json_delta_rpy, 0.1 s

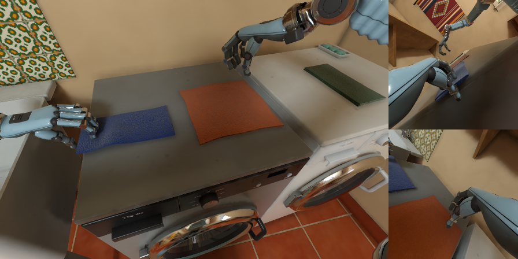R 583 -292 143, 1 0 -100, 92 39 0, 37, tips 16 62 127, 25 116 127, 7 116 127, -11 117 122, -28 119 106. L 567 185 8, 1 -39 -92, 0 92 -40, 51, tips 16 -56 128, 25 -124 127, 6 -123 126, -11 -123 122, -28 -126 106. Camera 159 -24 392, 66 -20 -72, -29 -96 0

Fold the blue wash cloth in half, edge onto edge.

{"left": {"grip": 0.48}}
